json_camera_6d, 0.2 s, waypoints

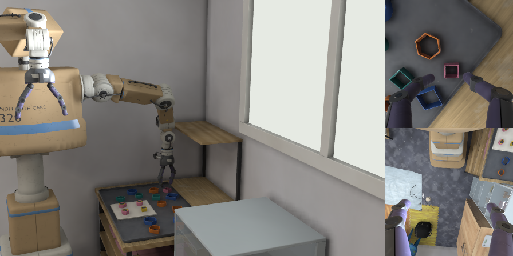R -491 -49 1450, -2 98 21, 90 -8 43, 126, tips 0 -74 146, 0 74 147. L -125 271 2178, -2 98 21, 57 -16 81, 48, tips 0 32 146, 0 -32 146. Base. Camera 781, 1 -98 -21
{"right": {"position": [-0.491, -0.049, 1.450], "rotation": [-0.434, -0.200, 0.879, 0.901, -0.079, 0.427], "gripper": 0.126, "thumb": [0.000, -0.074, 0.146], "index": [0.000, 0.074, 0.147]}, "left": {"position": [-0.125, 0.271, 2.178], "rotation": [-0.822, -0.138, 0.553, 0.569, -0.157, 0.807], "gripper": 0.048, "thumb": [0.000, 0.032, 0.146], "index": [0.000, -0.032, 0.146]}, "base": [0.000, 0.000, 0.000]}

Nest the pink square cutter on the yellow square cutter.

{"right": {"position": [-0.491, -0.049, 1.450], "rotation": [-0.434, -0.199, 0.879, 0.901, -0.080, 0.427], "gripper": 0.126, "thumb": [0.000, -0.074, 0.146], "index": [0.000, 0.074, 0.147]}, "left": {"position": [-0.123, 0.276, 2.183], "rotation": [-0.830, -0.130, 0.542, 0.557, -0.165, 0.814], "gripper": 0.048, "thumb": [0.000, 0.032, 0.146], "index": [0.000, -0.032, 0.146]}, "base": [0.000, 0.000, -0.001]}
